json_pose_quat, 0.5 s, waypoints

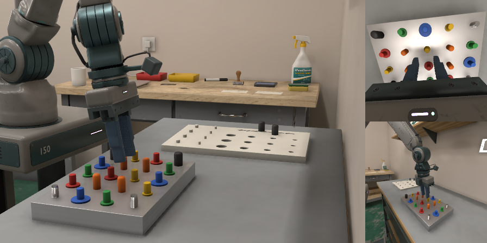R 487 -204 80, 18 2 -98, 15 -99 0, 31. Camera 941 -878 315, -44 87 -22, 89 45 0
{"arm": {"position": [0.487, -0.204, 0.080], "rotation": [0.004, -0.993, -0.074, -0.090], "gripper": 0.031}}

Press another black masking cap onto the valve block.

{"arm": {"position": [0.542, -0.002, 0.080]}}
